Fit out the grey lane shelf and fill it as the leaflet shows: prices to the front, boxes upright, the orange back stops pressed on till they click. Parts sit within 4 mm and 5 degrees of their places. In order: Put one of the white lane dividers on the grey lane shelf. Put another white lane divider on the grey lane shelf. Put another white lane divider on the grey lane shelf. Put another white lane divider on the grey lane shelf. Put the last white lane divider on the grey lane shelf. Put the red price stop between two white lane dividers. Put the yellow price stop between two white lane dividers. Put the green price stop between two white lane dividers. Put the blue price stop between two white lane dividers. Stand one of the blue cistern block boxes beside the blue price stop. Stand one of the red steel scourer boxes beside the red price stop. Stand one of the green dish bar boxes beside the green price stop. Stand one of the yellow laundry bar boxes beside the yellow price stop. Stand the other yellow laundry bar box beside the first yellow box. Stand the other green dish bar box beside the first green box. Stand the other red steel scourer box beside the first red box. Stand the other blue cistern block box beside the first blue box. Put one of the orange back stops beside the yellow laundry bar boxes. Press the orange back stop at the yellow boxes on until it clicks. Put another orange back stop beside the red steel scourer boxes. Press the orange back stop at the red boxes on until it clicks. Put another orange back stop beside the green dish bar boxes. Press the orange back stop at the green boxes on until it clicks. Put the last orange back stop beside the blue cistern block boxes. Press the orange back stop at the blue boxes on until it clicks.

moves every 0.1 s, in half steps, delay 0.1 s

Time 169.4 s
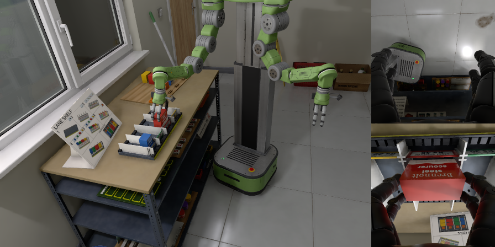C534 R442706594483598507466501406092t518445647i518553647m482553647r482445647e497658650 L658714564500600500461500408126t518574647i518426647m482426647r482574647e620672628

R502534502
R501524504
R500514502
R501506504
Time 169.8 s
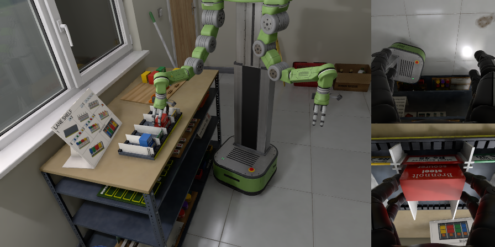C534 R442713594483598507466500406092t518445647i518553647m482553647r482445647e498660651 L658714564500600500461500408126t518574647i518426647m482426647r482574647e620672628

R502502502498500500500
hold
hold
R501500504t500512500i500481500m500481500r500521500
R501498504t500504501i500494501m500494501r500507501
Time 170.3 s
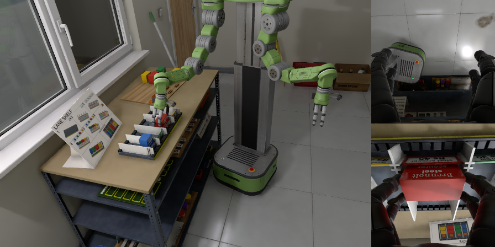C534 R442713594483598506466500406092t518445647i518553647m482553647r482445647e498660652 L658714564500600500461500408126t518574647i518426647m482426647r482574647e620672628

Rt500499500i500501500m500501500r500499500
R500498502t500499500i500501500m500501500r500499500
Rt500498500i500501500m500501500r500498500
Rt500498500i500502500m500502500r500498500
R500496502t500498500i500502500m500502500r500498500
R500478502
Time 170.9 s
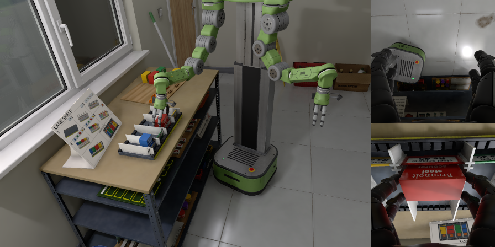C534 R442713594483598506466500406099t518442647i518556647m482556647r482442647e498660652 L658714564500600500461500408126t518574647i518426647m482426647r482574647e620672628

R501454504t500505500i500498500m500498500r500503500
R500424510t500511500i500492500m500492500r500509500
R500408524502496500500t500513500i500489500m500489500r500512500
R496428565504486497500i500489500m500489500r500512500
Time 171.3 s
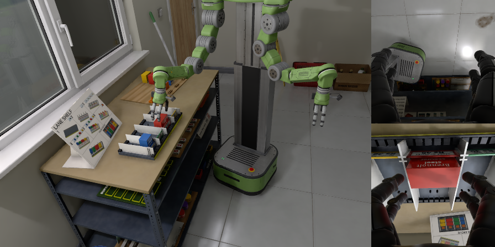C534 R442702595482598505466499406088t518448647i518553647m482553647r482447647e498659652 L658714564500600500461500408126t518574647i518426647m482426647r482574647e620672628

R492462608503478495500t500505500i500489500m500489500r500512500
R492490635505474493500t500503500i500490500m500490500r500510500
R491498641505474493500t500504500i500495500m500495500r500505500
R491502639505474493500t500506500i500496500m500496500r500504500
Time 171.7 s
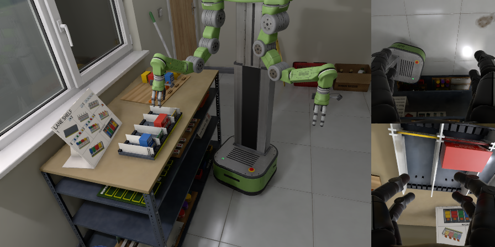C534 R440694616484599504482501402068t518456647i518540647m482540647r482460647e499662663 L658714564500600500461500408126t518574647i518426647m482426647r482574647e620672628

R490502637505472495500t500498500i500496500m500496500r500504500
R490500637505472495500t500505499i500487498m500487498r500513498
R493500639505472495500t500501500i500499500m500499500r500501500
R493500639505472495500t500509499i500492499m500492499r500508499
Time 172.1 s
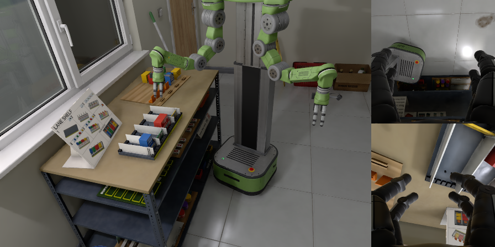C534 R438694644486599503502503400057t518459647i518532646m482532646r482468646e504666679 L658714564500600500461500408126t518574647i518426647m482426647r482574647e620672628

R493502641505472495500t500502500i500506501m500506501r500494501
R491502639505472495500
R491502639505472495500
R493500639505472495500i500503500m500503500
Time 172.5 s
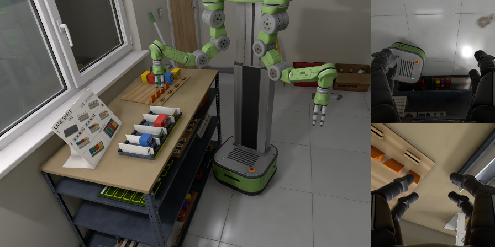C534 R436694672489599502522505403057t518463647i518536647m482536647r482464647e509665692 L658714564500600500461500408126t518574647i518426647m482426647r482574647e620672628

R493500639503472495500
R493500641503472495500
R493500639503472495500
R493500639503472495500
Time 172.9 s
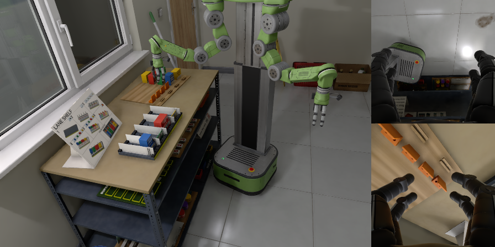C534 R434694700491600502542505409059t518463647i518537647m482537647r482463647e510663700 L658714564500600500461500408126t518574647i518426647m482426647r482574647e620672628

R493500639503472495500
R493500641503472495500
R493500641504472497500
R494500638502472498500
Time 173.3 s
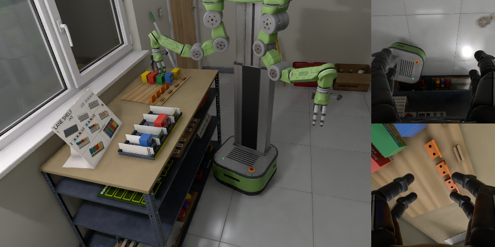C534 R432695728495600501559504420059t518463647i518537647m482538647r482463647e506659708 L657714564500600500461500408126t518574647i518426647m482426647r482574647e620672628

R494500638502472498500
R493500639504472497500
R493500639504472497500
R494498636502472498500
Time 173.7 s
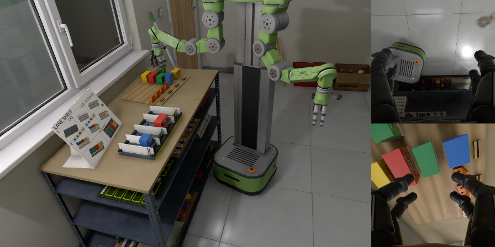C534 R430695756497600500574502433059t518463647i518537647m482538647r482463647e499653720 L657714564500600500461500408126t518574647i518426647m482426647r482574647e620672628

R494498638502472498500
R494504638502472498500e463436578 Le500502500
R495514630502474498500
R497546589502482500500
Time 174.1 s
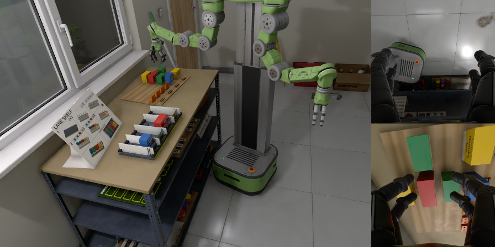C534 R429695784500600499586499449059t518463647i518538647m482538647r482463647e490644736 L657714564500600500461500408126t518574647i518426647m482426647r482574647e620672628

R499576547502490502500
R500576516
R501552504
R502528500
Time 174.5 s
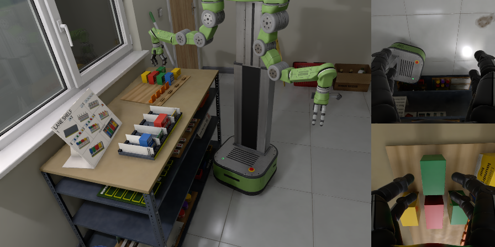C534 R428709794501600499589499455059t518463647i518537647m482538647r482463647e486642744 L657714564500600500461500408126t518574647i518426647m482426647r482574647e620672628

hold
hold
R502498500
R502500500
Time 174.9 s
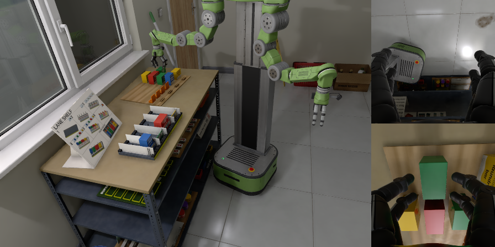C534 R428711793500600500589500455059t518463647i518538647m482538647r482463647e486644743 L657714564500600500461500408126t518574647i518426647m482426647r482574647e620672628

R502512498
R503522495
R503528495
R502526500t500503500i500497500m500497500r500503500
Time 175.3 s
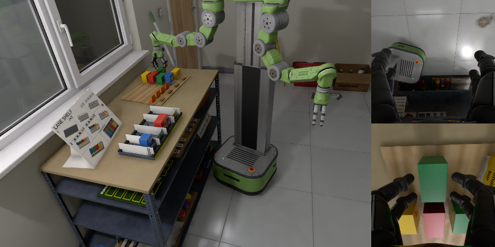C534 R428714793500600500589500455059t518463647i518538647m482538647r482463647e486646743 L657714564500600500461500408126t518574647i518426647m482426647r482574647e620672628

R502516500t500508500i500491500m500491500r500508500
R502506500t500512500i500488500m500488500r500512500
Rt500504499i500494499m500494499r500506499
Rt500509498i500487497m500487497r500514497
